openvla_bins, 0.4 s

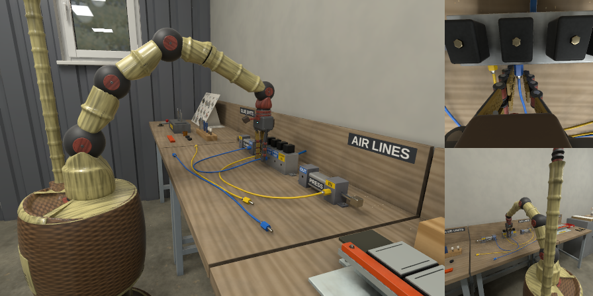R 172 36 1117, 0 97 25, 34 24 -91, 16. Base. Camera 365, 0 -97 -25

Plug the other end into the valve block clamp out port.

139 125 131 130 129 124 0 128 128 128
